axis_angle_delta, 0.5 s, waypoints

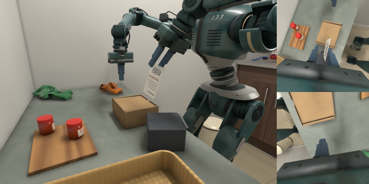R 481 -141 150, 1 0 -100, 100 0 1, 0. L 432 110 239, 37 -42 -83, -93 -13 -34, 30. Base. Camera 714 607 313, -38 -88 -29, -92 40 -1

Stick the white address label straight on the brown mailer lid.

right position: -0.8 -5.9 0.8; rotation: -0.72 0.69 -0.03 0.3
left position: 3.2 -6.8 -2.5; rotation: 0.48 -0.84 -0.26 12.2; gripper: 0.0
base: 0.0 0.0 0.0
